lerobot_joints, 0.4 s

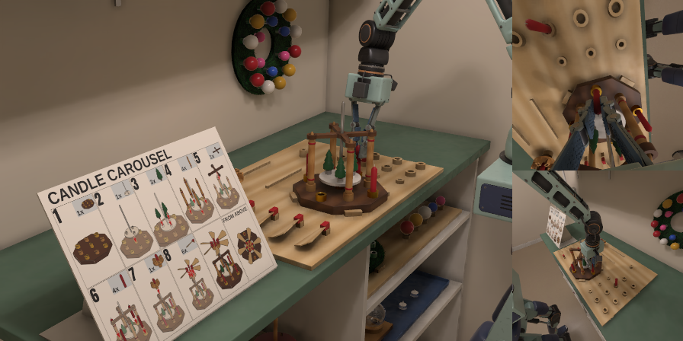R joints 12 28 -3 113 20 44 60, 461 -52 109, 0 22 -98, -100 1 0, 13. Torso joints 415. Base. Camera -272 1395 649, 55 -76 -35, -81 -59 0
{"j1.pos": 12.0, "j2.pos": 27.8, "j3.pos": -3.4, "j4.pos": 113.3, "j5.pos": 20.3, "j6.pos": 44.0, "j7.pos": 60.0, "grip.pos": 9, "t1.pos": 415.3, "forward.pos": 0.0, "left.pos": 0.0, "turn_left.pos": 0.0}

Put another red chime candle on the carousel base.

{"j1.pos": 12.1, "j2.pos": 29.1, "j3.pos": -3.2, "j4.pos": 113.6, "j5.pos": 20.7, "j6.pos": 42.3, "j7.pos": 59.5, "grip.pos": 7, "t1.pos": 415.3, "forward.pos": -0.1, "left.pos": 0.0, "turn_left.pos": 0.0}
